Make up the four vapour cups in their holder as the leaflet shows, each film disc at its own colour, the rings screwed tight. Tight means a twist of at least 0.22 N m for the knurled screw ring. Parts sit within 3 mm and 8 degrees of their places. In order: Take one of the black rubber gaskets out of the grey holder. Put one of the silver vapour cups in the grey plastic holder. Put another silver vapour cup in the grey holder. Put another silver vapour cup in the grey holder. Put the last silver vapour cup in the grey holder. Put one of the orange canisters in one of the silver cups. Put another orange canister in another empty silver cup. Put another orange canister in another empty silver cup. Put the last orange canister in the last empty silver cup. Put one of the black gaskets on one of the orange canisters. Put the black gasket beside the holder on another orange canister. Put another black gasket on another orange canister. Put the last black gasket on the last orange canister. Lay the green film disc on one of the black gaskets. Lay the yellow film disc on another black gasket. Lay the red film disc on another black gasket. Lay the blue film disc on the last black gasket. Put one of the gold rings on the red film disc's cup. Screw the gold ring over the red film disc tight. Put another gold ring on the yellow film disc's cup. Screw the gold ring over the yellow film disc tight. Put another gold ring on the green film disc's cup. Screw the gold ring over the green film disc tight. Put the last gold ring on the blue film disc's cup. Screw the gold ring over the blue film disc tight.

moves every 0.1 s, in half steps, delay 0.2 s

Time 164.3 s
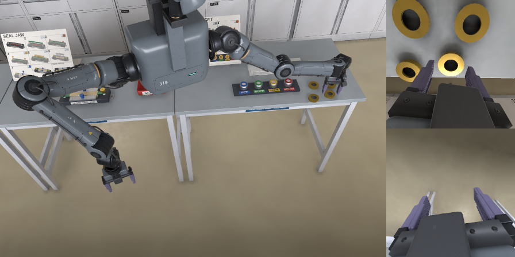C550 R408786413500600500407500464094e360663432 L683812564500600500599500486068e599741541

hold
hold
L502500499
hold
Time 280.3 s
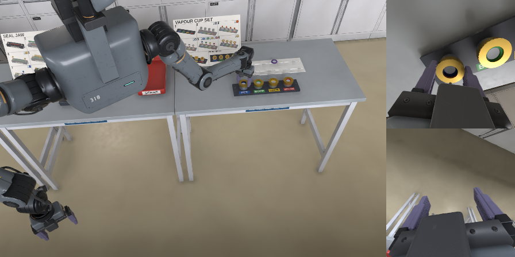C550 R370755353500600500415500447094e319632364 L562806586501600500572500431056e497736523

L498504500500604502500
L498502500502604502500
L498502500502604500500
L498502500500604500500
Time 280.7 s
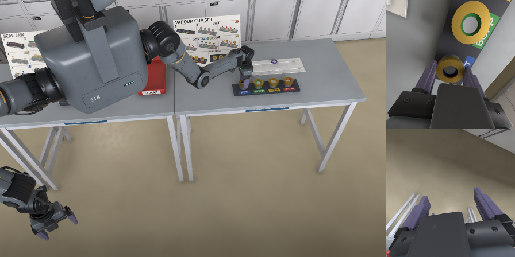C550 R370755353500600500415500447094e319632364 L562806586501600500511500401056e496735526

L498502500500604500500
L498502502500604500500
L498502502502604500500
L498502502502604500500
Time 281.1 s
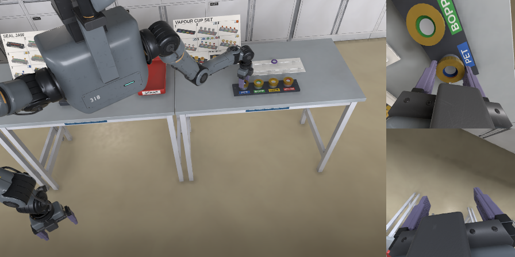C550 R370755353500600500415500447094e319632364 L562806586501600500436501423056e494734531

L498502502502606502500
L500502502500606502500
L500502502500604500500
L500502502502602500500
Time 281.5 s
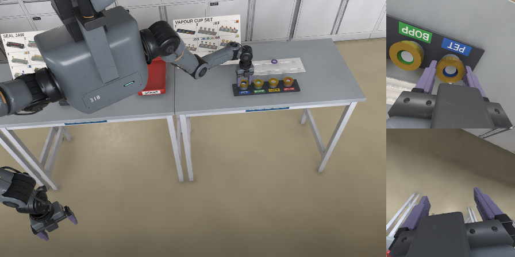C550 R370755353500600500415500447094e319632364 L562806586501600500400501493056e494729539

L500502502502604500500e503472534
L500502502500604500500
L500502502500604500500
L500502502500604500500
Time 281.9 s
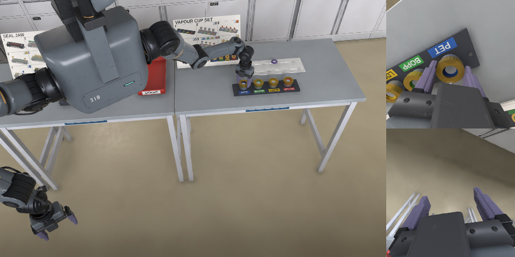C550 R370755353500600500415500447094e319632364 L561806586500600500425500566056e495722548

L500502502502604500500e506476520
L502502500502596500500
L502502500500560500500
hold
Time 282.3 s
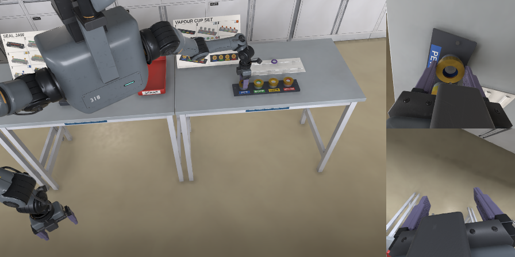C550 R370755354500600500415500447094e319632364 L561806586500600500495500600056e497716554

hold
hold
L500500500500500500500
hold
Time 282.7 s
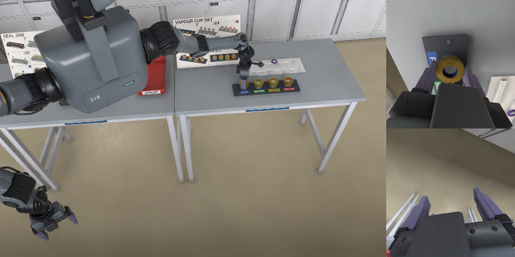C550 R370755353500600500415500447094e319632364 L561806586500600500522500597056e497714555

hold
hold
L500500500500500500515
L500500500500500500511
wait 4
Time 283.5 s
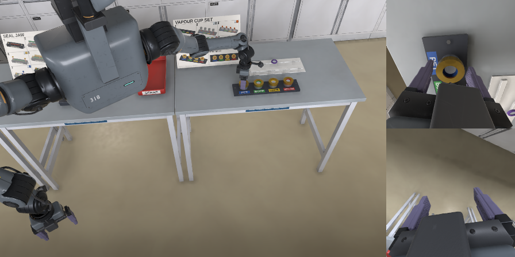C550 R370755353500600500415500447094e319631364 L561806586500600500523500597071e497713555

L502500500500482500500
L502502500500442500500
L502502498500408500500e492524481
L500502498502396500500
